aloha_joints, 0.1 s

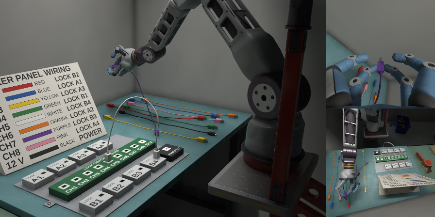R joints 21 41 98 -23 -31 50, 1067 -249 209, 93 -15 -35, 20 -60 78, 47, tips 18 -31 131, 18 32 130, -18 14 145, -18 -13 145. Torso joints 391. Base. Camera 50 986 533, 50 -81 -31, -85 -53 1
[0.371, 0.717, 1.711, -0.405, -0.533, 0.872, 0.37, 0.018, -0.031, 0.131, 0.018, 0.032, 0.130, -0.018, 0.014, 0.145, -0.018, -0.013, 0.145, 0.391, 0.000, 0.000, 0.000]

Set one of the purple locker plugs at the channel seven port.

[0.405, 0.630, 1.803, -0.604, -0.536, 0.742, 0.37, 0.018, -0.031, 0.131, 0.018, 0.032, 0.130, -0.018, 0.001, 0.140, -0.018, -0.001, 0.140, 0.391, 0.000, 0.000, 0.000]
